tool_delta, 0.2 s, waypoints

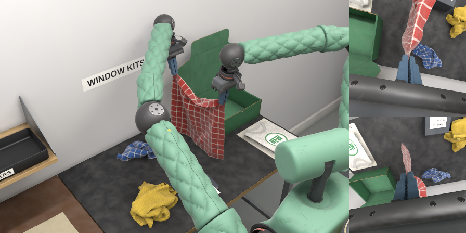R 173 847 1250, -9 99 12, -77 1 -64, 2. L -14 847 1478, 19 96 -23, -77 0 -64, 2. Base. Camera 1223, -1 59 81, 100 2 0

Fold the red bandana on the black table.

R507499500500500500503 L495500499500500500503 B500500500
